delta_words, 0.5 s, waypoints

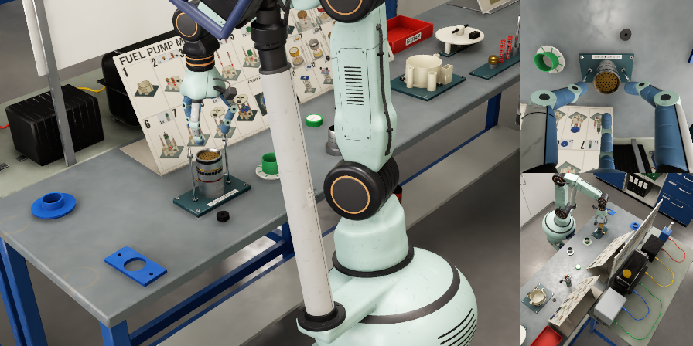R -153 741 1430, -1 100 0, -97 -1 -24, 61, tips 0 -39 147, 33 19 146, -33 19 147. Base. Camera 910, -3 51 86, 100 5 0

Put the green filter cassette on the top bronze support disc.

R right 51 up 28 away 70 cw 1 open 1t500500500i500500500m500500500 B500500500
